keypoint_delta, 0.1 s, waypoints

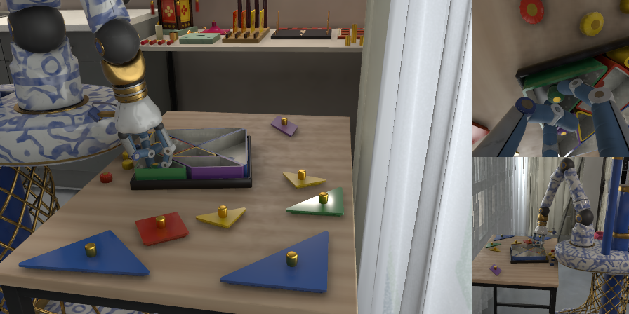R -180 375 833, 10 99 11, 71 -15 69, 28, tips 0 26 109, 17 10 146, -17 9 146. Base. Camera 409, -1 40 92, 100 3 0

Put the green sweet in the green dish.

R499507501511499507491503488t500500500i492499497m508500497 B500500500
